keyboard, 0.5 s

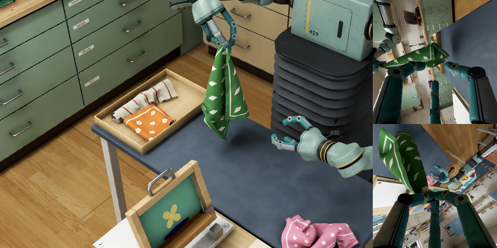R 72 954 1410, 49 74 -46, 63 -66 -39, 0, tips 0 -10 144, 6 3 143, -5 4 143. L 225 1175 1269, -62 26 75, 45 89 7, 46, tips 0 31 146, 26 -15 146, -27 -16 146. Base. Camera 1324, -3 66 75, 100 5 0

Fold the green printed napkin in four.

-
